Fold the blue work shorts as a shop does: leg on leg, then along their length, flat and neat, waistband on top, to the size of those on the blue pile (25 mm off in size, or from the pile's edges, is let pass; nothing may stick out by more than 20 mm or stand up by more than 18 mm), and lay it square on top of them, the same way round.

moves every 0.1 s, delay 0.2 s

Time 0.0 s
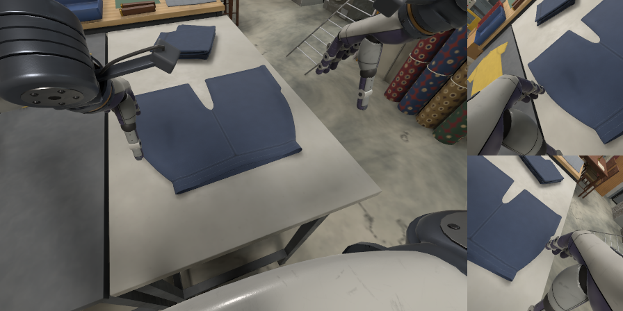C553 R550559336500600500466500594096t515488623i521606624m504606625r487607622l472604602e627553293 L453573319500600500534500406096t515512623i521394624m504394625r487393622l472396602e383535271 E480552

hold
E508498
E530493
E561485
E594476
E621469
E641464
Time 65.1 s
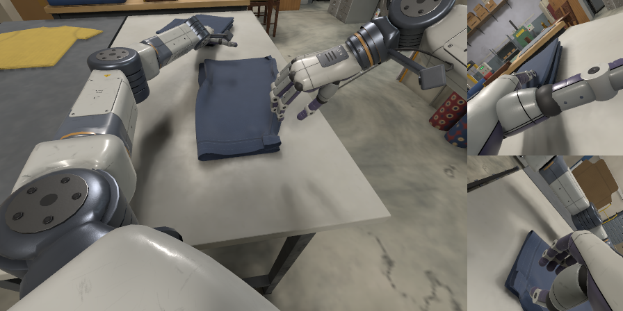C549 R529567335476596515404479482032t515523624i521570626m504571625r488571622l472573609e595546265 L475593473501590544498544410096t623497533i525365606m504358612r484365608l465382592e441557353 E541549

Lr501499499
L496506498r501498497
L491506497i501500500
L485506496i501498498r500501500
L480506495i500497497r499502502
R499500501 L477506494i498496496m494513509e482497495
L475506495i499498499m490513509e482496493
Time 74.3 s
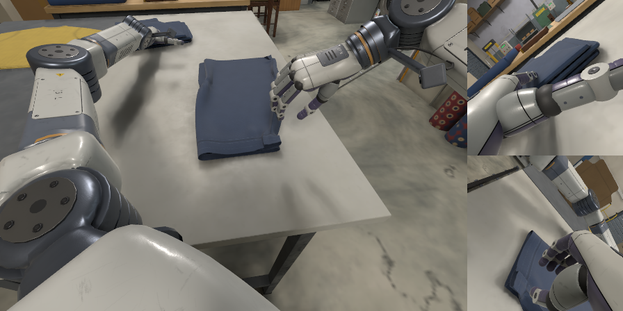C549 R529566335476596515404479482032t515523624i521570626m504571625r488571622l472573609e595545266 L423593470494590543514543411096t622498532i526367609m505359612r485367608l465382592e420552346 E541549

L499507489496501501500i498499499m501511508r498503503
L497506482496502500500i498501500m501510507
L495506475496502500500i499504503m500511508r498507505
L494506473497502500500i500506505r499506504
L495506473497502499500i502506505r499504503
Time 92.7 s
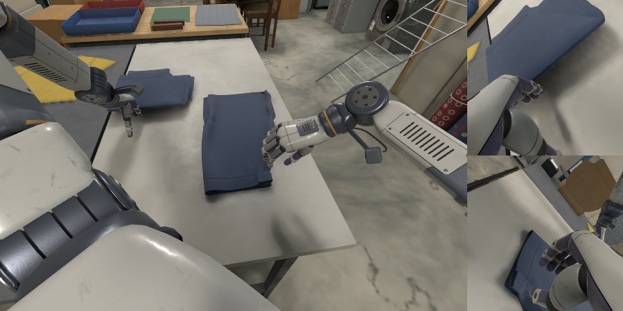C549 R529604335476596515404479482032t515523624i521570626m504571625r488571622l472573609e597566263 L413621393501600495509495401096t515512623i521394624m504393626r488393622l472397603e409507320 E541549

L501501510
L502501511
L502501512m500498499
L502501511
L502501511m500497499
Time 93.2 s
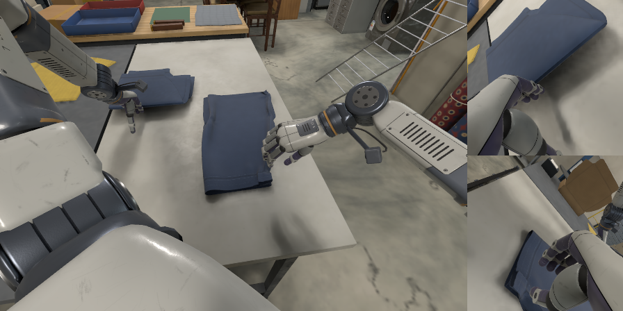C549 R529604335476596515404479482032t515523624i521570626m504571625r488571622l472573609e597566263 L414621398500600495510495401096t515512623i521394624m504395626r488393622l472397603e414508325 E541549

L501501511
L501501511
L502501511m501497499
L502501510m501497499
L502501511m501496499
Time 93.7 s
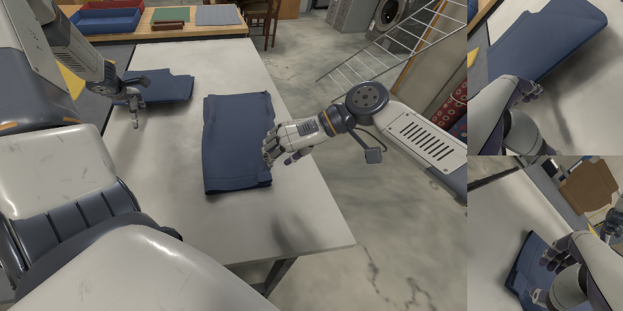C549 R529604335476596515404479482032t515523624i521570626m504571625r488571622l472573609e597566263 L414621403500600495510495401096t515512623i521394624m503395625r488393622l472397603e423508332 E541549

L502500511
L502501510500500500500
L501501508
L501501506
hold
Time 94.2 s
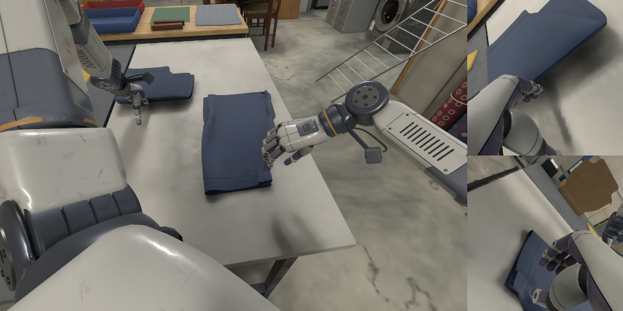C549 R529604335476596515404479482032t515523624i521570626m504571625r488571622l472573609e597566263 L416622409500600495510495401096t515512623i521394624m504393625r488393622l472397603e431509337 E541549

L500500502
Lm500498500
hold
L500499499
L501493497m500499500
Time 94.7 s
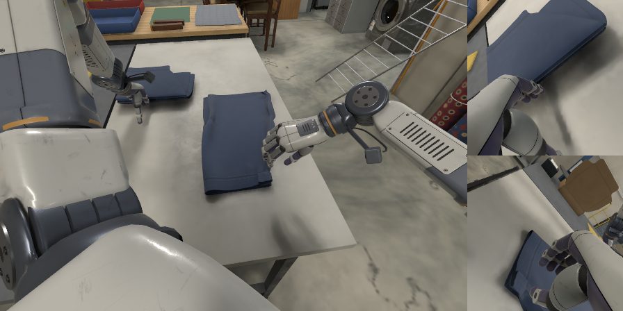C549 R529604335476596515404479482032t515523624i521570626m504571625r488571622l472573609e597566263 L416622410500600495510495401096t515512623i521394624m504393625r488393622l472397603e433510339 E541549

L501485495
L501474495m500502500
L501466497
L501463500
L500464500e520483491
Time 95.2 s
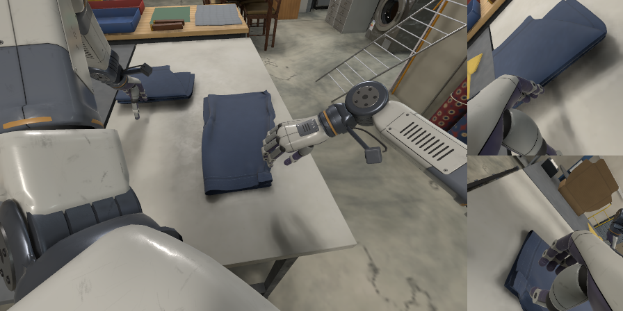C549 R529604335476596515404479482032t515523624i521570626m504571625r488571622l472573609e597566263 L416613409500600495510495401096t515512623i521394624m504393625r488393622l472397603e437505337 E541549

L500471500e509485490
L499479500e504490492
L499489500
hold
hold
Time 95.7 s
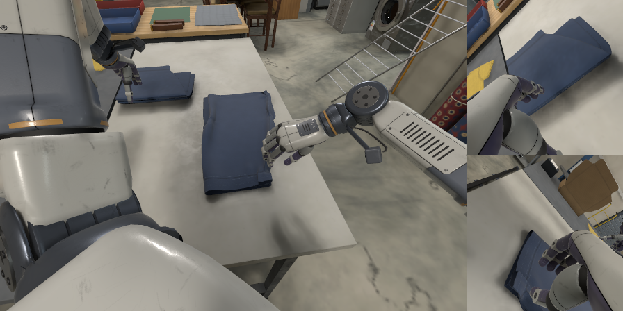C549 R529604335476596515404479482032t515523624i521570626m504571625r488571622l472573609e597566263 L416598409500600495510495401096t515512623i521394624m504393625r488393622l472397603e446496333 E541549

hold
L500500500
L499499501
L497497502501500500500
L494496504503500500500
L490493506505500500500
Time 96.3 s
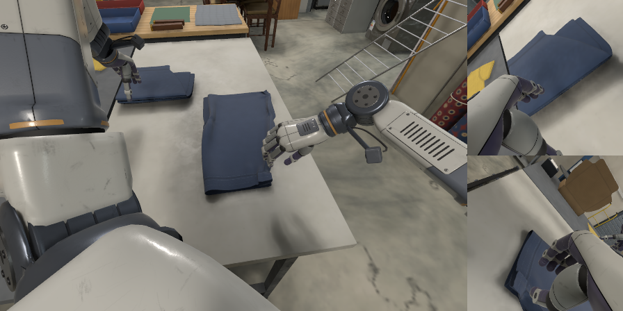C549 R529604335476596515404479482032t515523624i521570626m504571625r488571622l472573609e597566263 L416597409500600495510495401096t515512623i521394624m504393625r488393622l472397603e446496332 E541549

L486491508506499501500
L482489509506499502500
L479487510507499502500
L476487511509499502500
L472487511509498502500
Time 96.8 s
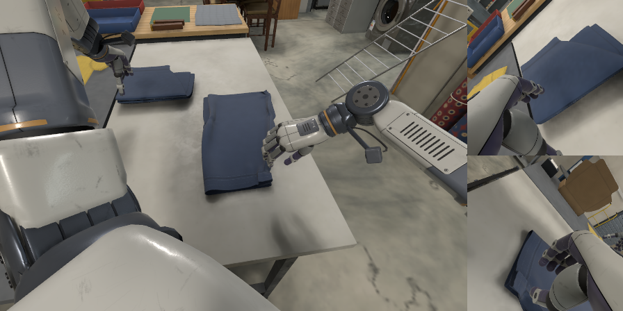C549 R529604335476596515404479482032t515523624i521570626m504571625r488571622l472573609e597566263 L410593413498600503510503401096t515512623i521394624m504393625r488393622l472397603e439496330 E541549

L469488510509497503500
L468489510509496503500
L467492509509496503500
L464494508509495504500
L464498507508494504500
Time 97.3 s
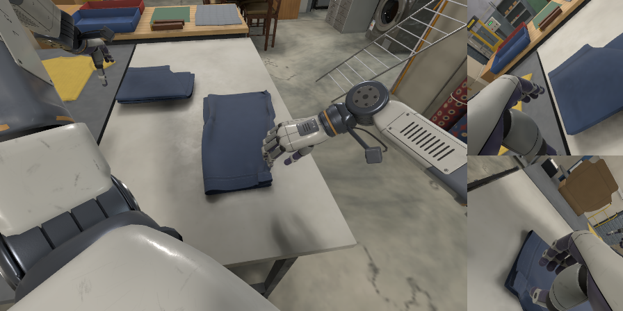C549 R529604335476596515404479482032t515523624i521570626m504571625r488571622l472573609e597566263 L393586419493598521515521403096t515512623i521394624m504393625r488393622l472397603e423498323 E541549

L466503506507494503500
L469507505505494503500e465527488
L472511506504494503500e468531490
L477516506502494502500e472535493
L482520507501494501500e475538496
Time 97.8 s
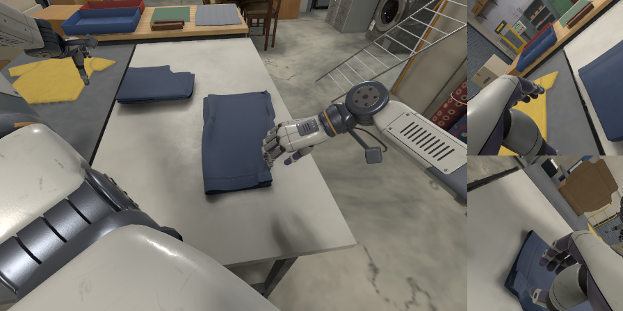C549 R529604335476596515404479482032t515523624i521570626m504571625r488571622l472573609e597566263 L375587423485594531523534409096t515512623i521394624m504393625r488393622l472397603e404509316 E541549

L489521508499495501500e480538499
L496523510498496501500e485539502
L503523511497497500500e490538506
L509523513495498500500e495537508
L515522514494499499500e499537511
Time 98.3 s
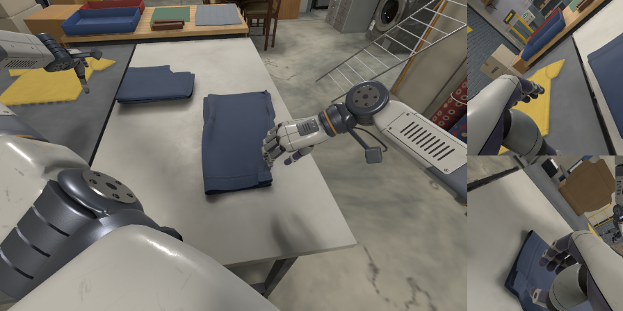C549 R529604335476596515404479482032t515523624i521570626m504571625r488571622l472573609e597566263 L368598427480594528531533411096t515512623i521394624m504393625r488393622l472397603e393528315 E541549

L521520515494500498500e504532513
L525517515494500497500e508527516
L528514514493500496500e511524519
L532510514493501495500e513520519
L535505514493502495500e515517520
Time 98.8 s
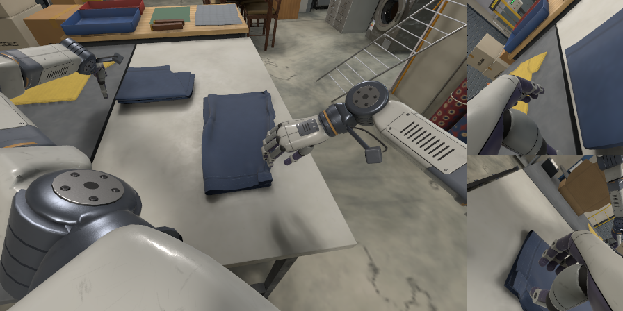C549 R529604335476596515404479482032t515523624i521570626m504571625r488571622l472573609e597566263 L378609434484597517533522408096t515512623i521394624m504393625r488393622l472397603e393546322 E541549

L536500514493504496500
L536496513494505496500
Re501500500 L535493511495505496500e517506516
L534490510495505496500e516502515
L532486510496505497500e516500515
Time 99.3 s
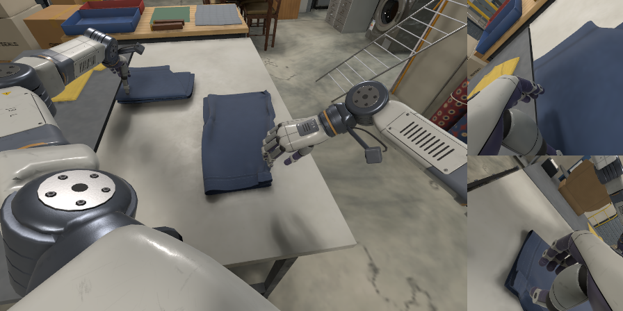C549 R529604335476596515404479482032t515523624i521570626m504571625r488571622l472573609e597566263 L396610440492599506529508405096t515512623i521394624m504393625r488393622l472397603e402555332 E541549

L529487508496505497500e515499513
L526486506497505497500e513498511
L522487505498505498500e510497508
L518488504498504499500e509496507
R500500500 L514490502498503499500
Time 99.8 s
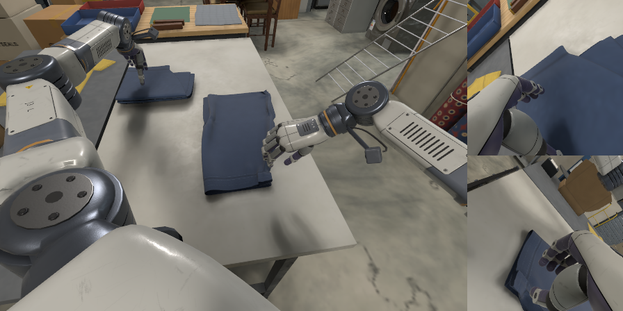C549 R529604335476596515404479482032t515523624i521570626m504571625r488571622l472573609e597566263 L413603445499600499519499402096t515512623i521394624m504393625r488393622l472397603e410555339 E541549

L511492502499502499500
L506496501
L502498501500501500500
hold
hold
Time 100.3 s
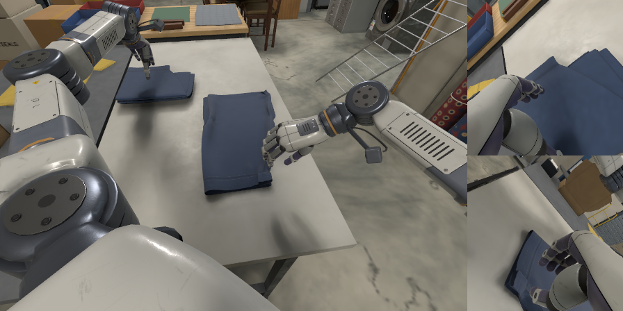C549 R529604335476596515404479482032t515523624i521570626m504571625r488571622l472573609e597566263 L419599446500600497515497401096t515512623i521394624m504393625r488393622l472397603e413554341 E541549

L500505501
L500511502
L500517503
L500521504
L500522505
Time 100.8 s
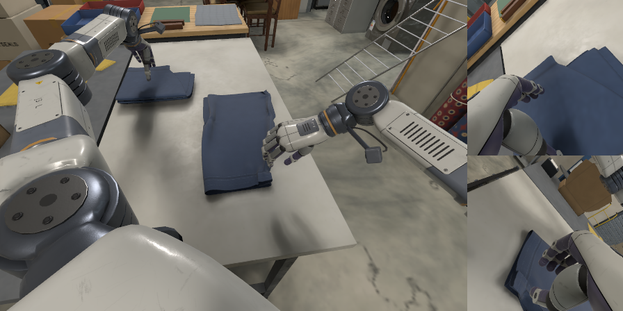C549 R529604335476596515404479482032t515523624i521570626m504571625r488571622l472573609e597566263 L419602447500600497515497401096t515512623i521394624m504393625r488393622l472397603e414554342 E541549

L499521505
L500517504
L500513503
L500507501
hold
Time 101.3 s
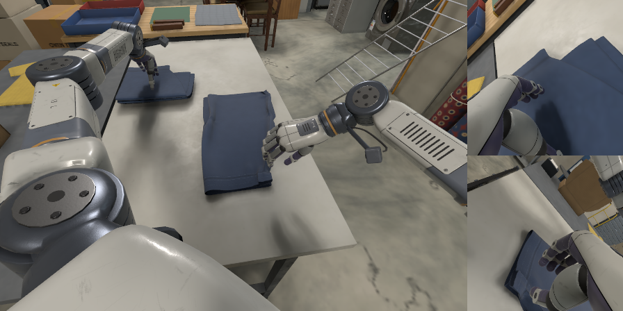C549 R529604335476596515404479482032t515523624i521570626m504571625r488571622l472573609e597566263 L419612449500600497514497401096t515512623i521394624m504393625r488393622l472397603e418557344 E541549

hold
hold
L500502500
L500504501
L500506501
L500508501
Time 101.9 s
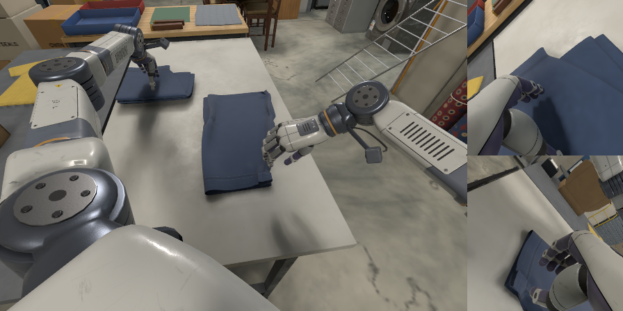C549 R529604335476596515404479482032t515523624i521570626m504571625r488571622l472573609e597566263 L419613449500600497514497401096t515512623i521394624m504393625r488393622l472397603e419558344 E541549

L500508500499499500500
L499511500
L499513501m500501501
L499515501
L499515500m500502502
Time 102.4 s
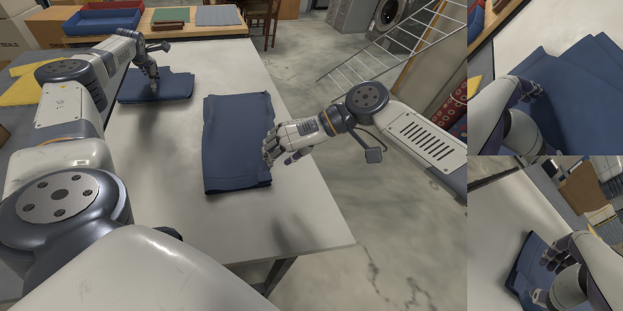C549 R529604335476596515404479482032t515523624i521570626m504571625r488571622l472573609e597566263 L419616450500600498515498401096t515512623i521394624m504392624r488393622l472397603e420559345 E541549

L499515500
L499515500
Lm499502503
hold
hold
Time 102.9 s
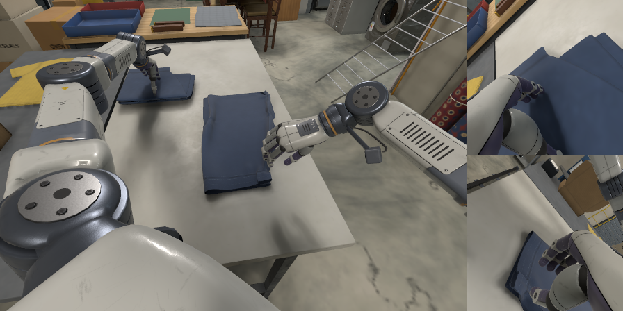C549 R529604336476596515404479482032t515523624i521570626m504571625r488571622l472573609e596566264 L419617451500600501516501401096t515512623i521394624m504393624r488393622l472397603e419560346 E541549

L499515496
L499515493494500499500m500502503
L499515488
L499514484m500506503
L499514482
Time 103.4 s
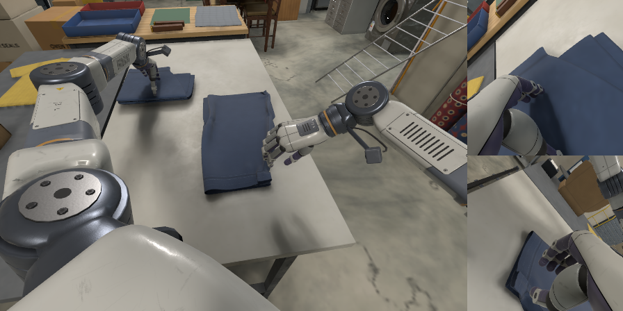C549 R528604336476596515404479482032t515523624i521570626m504571625r488571622l472573609e596566264 L419617451500600501515501401096t515512623i521394624m504391624r488393622l472397603e417560345 E541549

L499512481m499518505
L499512480i500503501m499521505
L499512480t500502499m499524505
L499512480i501505502m500526505
L499512480m500527505
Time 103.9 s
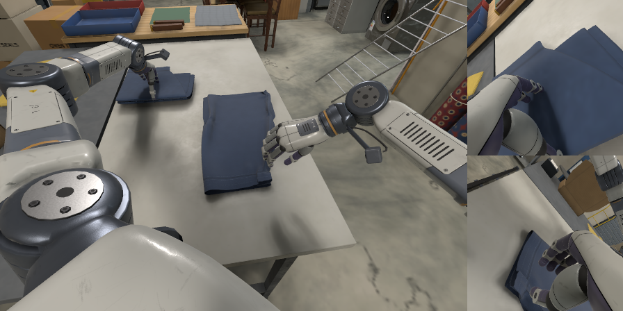C549 R529604335476596515404479482032t515523624i521570626m504571625r488571622l472573609e596566263 L420618442500600501515501401096t515512623i521391623m504379622r488393622l472397603e407557337 E541549

L499512481i500505502m500528505
L499512481m500529505
L499513480i499504501m500529504
L499513480m500530504
L499513481m500530503
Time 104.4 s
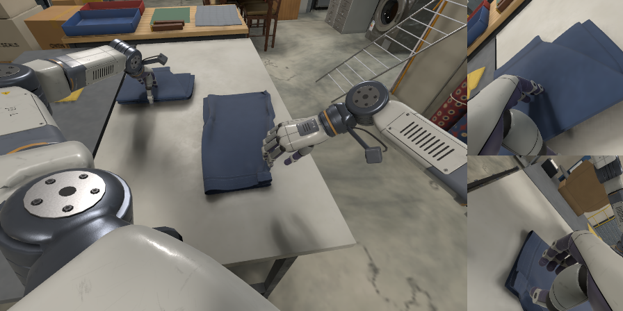C549 R529604335476596515404479482032t515523624i521570626m504571625r488571622l472573609e597566264 L420617435500600502515502401096t515512623i522394624m504385623r488393622l472397603e400554331 E541549

L499514481m500528503
L499515480i500498499m500527502
L499515480i500497499m500524502
L499515484i500498500
L499512490m500506502
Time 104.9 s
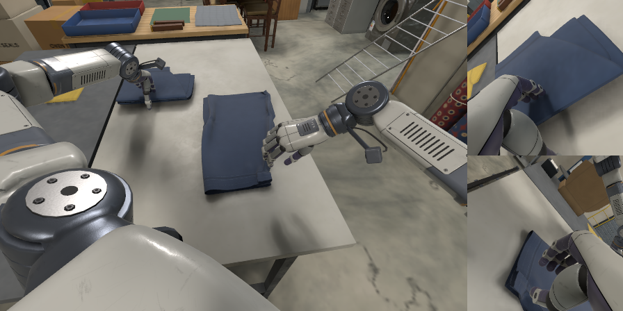C549 R529604335476596515404479482032t515523624i521570626m504571625r488571622l472573609e596566264 L420617425500600502515502401096t515512623i521397625m504398625r488393622l472397603e394551325 E541549

L500508495m500495502
Li500503501m500491502
Lm500492500
Li500504501m500486501
Li500505502m500483501
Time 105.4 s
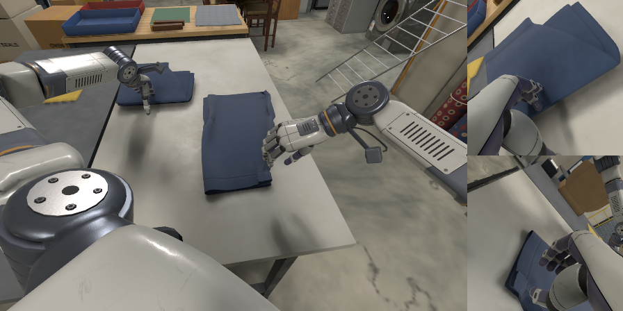C549 R529604335476596515404479482032t515523624i521570626m504571625r488571622l472573609e597566263 L420619420500600499515499401093t515513623i521391623m504418626r488392621l472397603e393550322 E541549

Li500506502m500480501
L499507500i500507503m500477501r500502501
L499503501m500475500r500501500
L499498502m500475499e498504500
L499491503i500499500m500477497r500499500
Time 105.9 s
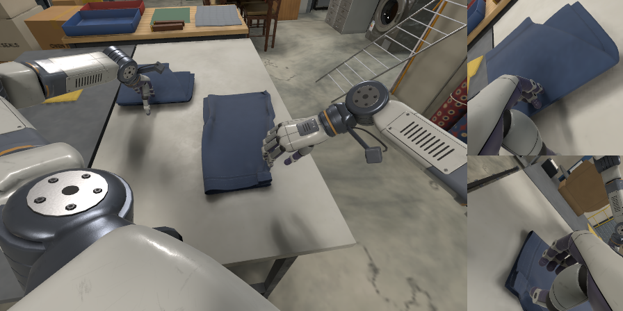C549 R529604335476596515404479482032t515523624i521570626m504571625r488571622l472573609e597566264 L420618420500600498516498401094t515513623i521394624m504413626r488393622l472397603e393550323 E541549

L499484503i500497499m500482497
L499479503501500500500i500497499m500494498
L500475503505500500500m500505500
L501476505507500501500m500509501
L501479508508500501500
